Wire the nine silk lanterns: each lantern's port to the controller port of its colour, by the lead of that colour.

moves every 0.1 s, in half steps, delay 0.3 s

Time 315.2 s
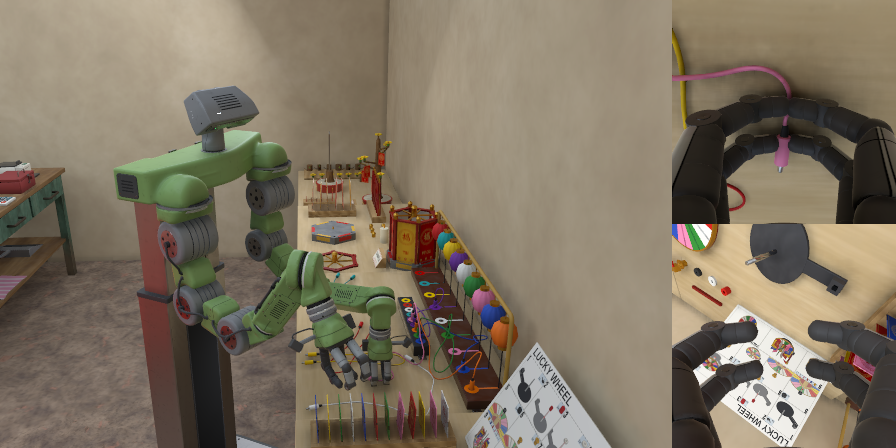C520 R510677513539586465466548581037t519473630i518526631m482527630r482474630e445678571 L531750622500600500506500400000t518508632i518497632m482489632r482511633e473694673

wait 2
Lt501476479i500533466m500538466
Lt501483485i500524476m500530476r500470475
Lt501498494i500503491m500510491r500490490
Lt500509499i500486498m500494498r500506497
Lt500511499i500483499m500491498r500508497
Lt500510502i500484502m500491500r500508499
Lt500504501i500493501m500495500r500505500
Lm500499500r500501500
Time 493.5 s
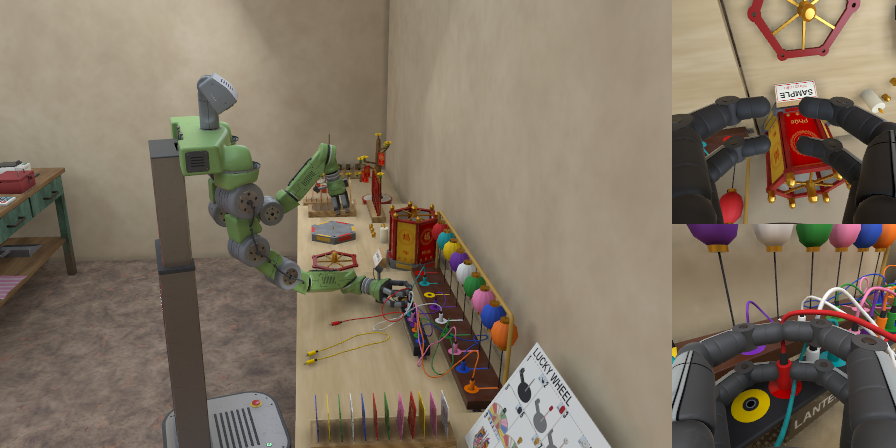C520 R565732719585497448448501415000t518494630i518505631m482511628r482489628e456704707 L508692827527595512502487599020t519518631i518482631m482481631r482519631e437680795

hold
hold
hold
R499516496498500501500
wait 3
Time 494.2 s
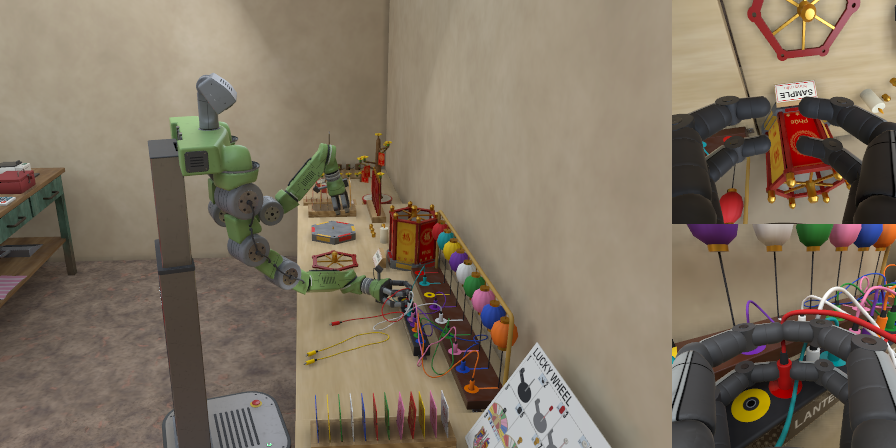C520 R564732719585498448448501415000t518494630i518505631m482511628r482489628e457704707 L508692827527595512502487599020t519518631i518482631m482481631r482519631e437680795

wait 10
R499512496
R499506496
R499502496
R499498498
R499496498
hold
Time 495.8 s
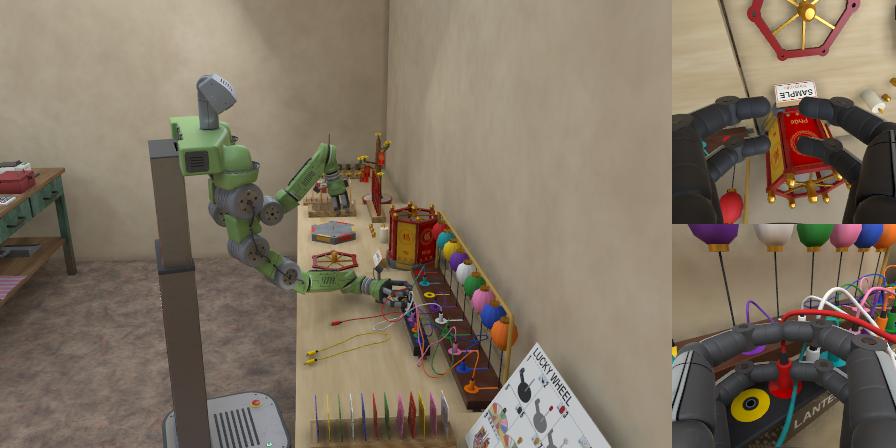C520 R564732719585498448448500415000t518494630i518505631m482510628r482489628e456704707 L509692827527596512502487599020t519518631i518482631m482481631r482519631e437680795

R499500498
R499504498
hold
hold
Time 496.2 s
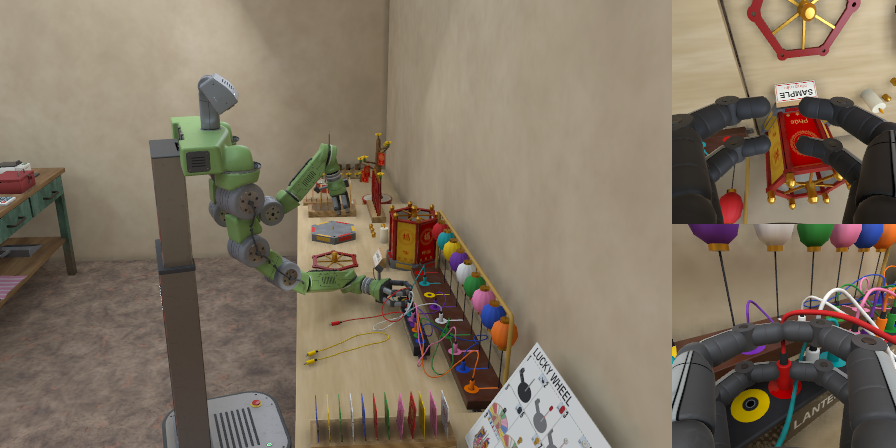C520 R564732719585498448448500415000t518494630i518505631m482510628r482489628e456704707 L509692827527596512502487599020t519518631i518482631m482481631r482519631e437680795

hold
hold
hold
hold
hold
